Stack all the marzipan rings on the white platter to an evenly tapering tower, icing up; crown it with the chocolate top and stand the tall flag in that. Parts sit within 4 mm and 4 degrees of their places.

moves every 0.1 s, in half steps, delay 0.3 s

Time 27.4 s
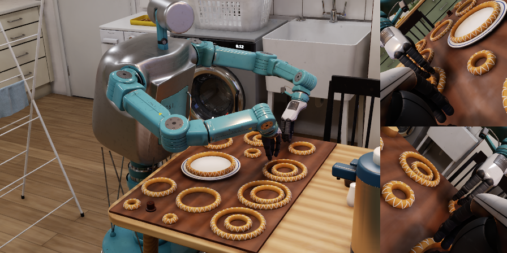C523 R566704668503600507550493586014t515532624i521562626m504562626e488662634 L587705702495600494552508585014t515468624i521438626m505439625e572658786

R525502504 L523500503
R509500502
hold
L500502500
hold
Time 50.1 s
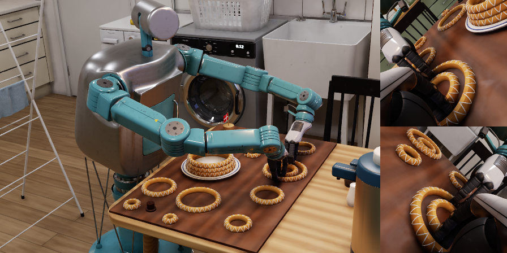C523 R563713642504600507550492586016t515531624i521562625m504562625e481663621 L580713672496600494552507585017t515469624i521437626m504437625e557662751

Rt500505500i500495500m500495500 Lt500496500i500506499
hold
Rt500505500i500494500m500495500 Li500504500
Rt500505500i500500499m500500499 Lt500496500i499500500
Rt500502499i500497499m500498499 L502502501t500497500
Rt501507497i500493497m500496498 Lt500497500i500500499
Rt501511496i500489497m500493498 Lt500497500
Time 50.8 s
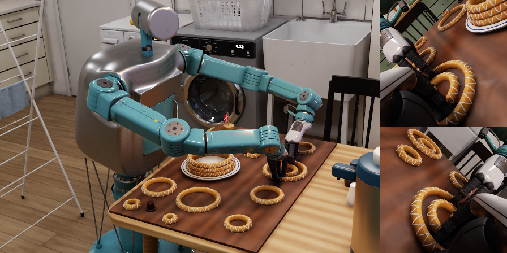C523 R563712643504600507550492586009t515535625i521559626m504560626e481663621 L580713672496600494552508585012t515466624i521440626m504438625e557662751

Rt501513495i499488496 Lt500497500
Lt500497500
R500502497i499490497 Lt500498499i500503499m500501499
Rt501512496 Lt501493497i499507498m500503499
Lt501488495i499510497m500505498
hold
R500498497 L502498501
R500494497 L502492501
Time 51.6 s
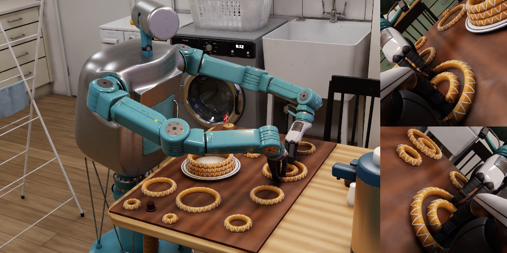C523 R563713643504600507550492586006t515537624i521558626m504559626e481663621 L580713672496600494552508585006t515460623i521439625m504438625e557662751

R500486497 L500486500
R497476500 L499476502t501491497
R493464502 L496464502
R476454505 L478454506
R448448508 L448448513
R423452515e432498431 L424452517e511486561
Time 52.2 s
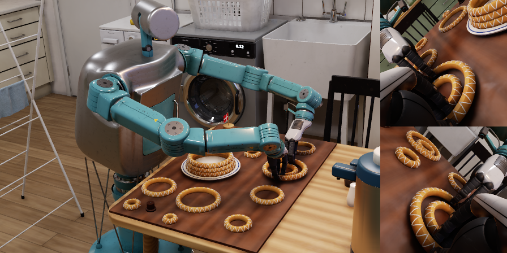C523 R562709643504600507550492586006t515537624i521558626m504559626e480662619 L580709672496600494552507585006t515459623i521439625m504438625e557661753

R410460519e425498433 L411460521e507486560
R405470523e424502445 L407470523
R403478522e425502453 L403478525
R400484522 L401484525
R400488522 L402486523
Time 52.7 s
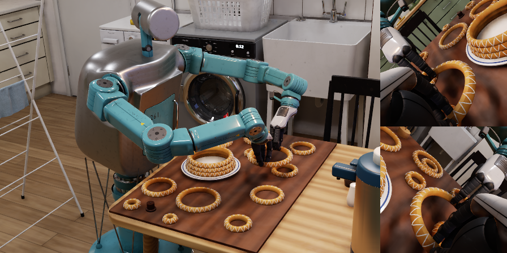C523 R545697646505600506550493586006t515537624i521558626m504559626e464661603 L563697676497600494551507585006t515460623i521439625m504438625e559657767

R400490522 L402490523
R400494522 L401494525
R406498521 L406500524
R413504519 L416504521e500498507
R429510517 L431508518
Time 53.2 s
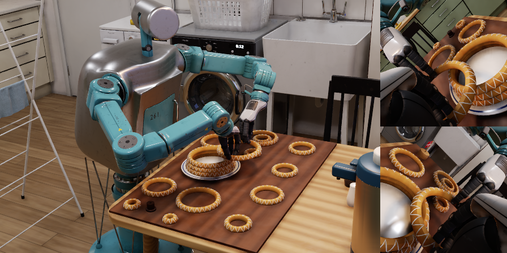C523 R519694652505600506550492586006t515537624i521558626m504559626e444662593 L537694682497600494551507585006t515460623i521439625m504438625e559657775

R449514511 L449512514
R468514506 L468514509
Ri500490496m500494497 L486508505
L496502502
hold
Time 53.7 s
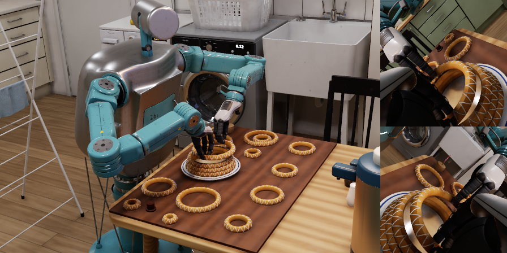C523 R501696656505600506550492586006t515538624i521558626m504559626e431662591 L518696686496600494551507585006t515459623i521439625m504438625e558658775

hold
R497506500 L499506502
R496510502 L498512503
R497512500 L498512503
R500510500 L499510502
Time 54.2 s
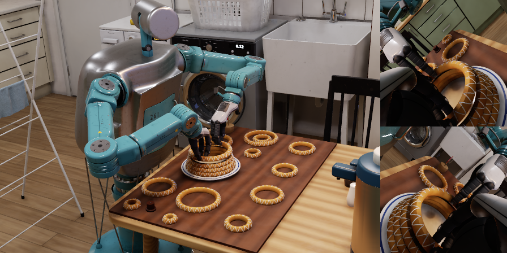C523 R500697656504600507550492586006t515538624i522558626m504559626e430662591 L517697686496600494552507585006t515459623i521439625m504438625e558659775

hold
hold
hold
Rt500505498i499495498m500497498 Lt501496498i500505498m500503499
Rt500499500i500499500m500499500 Lt501500500i500501500m500501500
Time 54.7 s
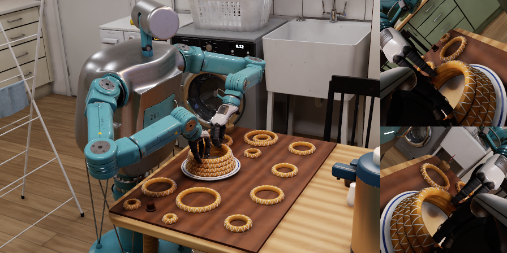C523 R500699656504600507550492586007t515537624i521558626m504559626e430663591 L517699686496600494551507585007t515460623i521439625m504438625e558660776

R498498499i500501500m500501500 L500498503t500501500i500499500m500499500
R498494499t500499500i500501500m500502500e500490497 L500494500t500501500i500498500m500498500
R501478496t500498500i500502500m500502500 L501478496t500502500i500498500m500498500
R505462484t500497500i500502500m500503500 L505462484t500503500i500498500m500498500
R515464451t500496500i500504500m500503500 L515464451t500507501i500499500m500499500
R526476417t500496500 L524476415t500507501m500501500
R530490397 L529490396m500502500
R532500396t500498501 L531498393t500503500
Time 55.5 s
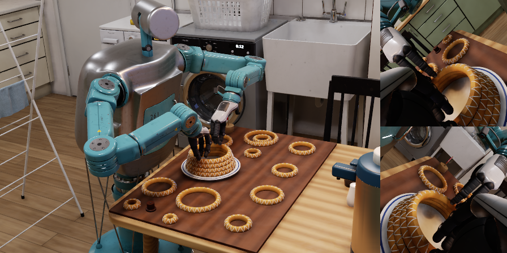C523 R500693654504600506550492586013t515534624i521561626m504562626e429659590 L518693684496600494552507585012t515463623i521436625m504435625e559657771

R532508396 L531508393t500502500
R532514396 L530514392e479498409
R530520397 L530522392e472498408
R531528403 L529528396
R528536413 L525538408
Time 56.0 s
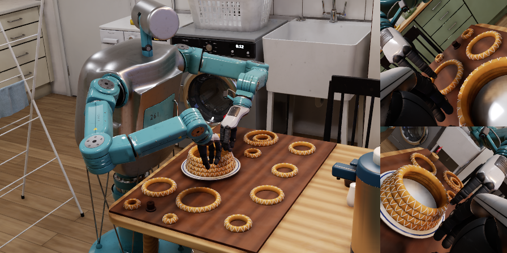C523 R509692627504600507550492586019t515530625i521564626m504564626e429659590 L526692656495600495552507585018t515469624i521436625m504436625e556657745

R523544430 L521544423
R517544455e524506505 L514544448
R510540477 L507540470
R506522492 L502526487
hold
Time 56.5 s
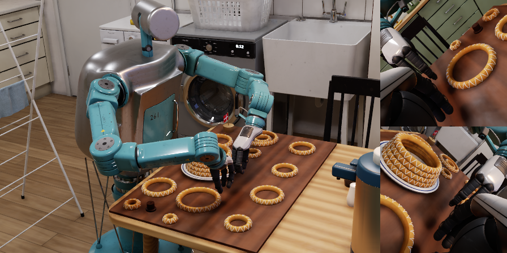C523 R516702604504600508550492586019t515530625i521564626m504564626e437661591 L533701632495600495552507585018t515470624i521436625m504436625e546659724

hold
hold
R500502500
hold
L500500497
